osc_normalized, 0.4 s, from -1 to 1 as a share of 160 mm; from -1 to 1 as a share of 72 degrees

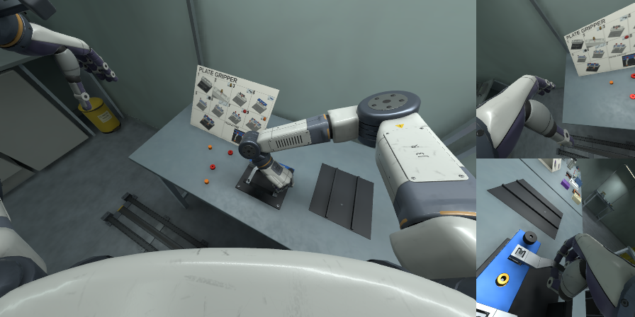R 395 -154 64, -8 -11 -99, -48 -87 13, 3, tips 18 33 106, 19 58 108, 6 45 63, -10 43 56, -22 42 51. L 472 337 413, 0 0 -100, -100 0 0, 96, tips 15 12 123, 21 -106 124, 4 -106 125, -13 -107 122, -28 -104 102. Camera 122 1 628, 58 1 -82, 1 -100 0

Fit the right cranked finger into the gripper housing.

[0.000, 0.000, 0.000, 0.000, 0.000, 0.000, 0.70, 0.000, -0.046, 0.006, -0.007, 0.061, 0.002, 0.000, 0.000, 0.038, 0.002, -0.016, 0.026, 0.002, -0.007, 0.027, 0.000, 0.000, 0.000, 0.000, 0.000, 0.000, -1.00, 0.000, 0.000, 0.000, 0.000, 0.000, 0.000, 0.000, 0.000, 0.000, 0.000, 0.000, 0.000, 0.000, 0.000, 0.000]
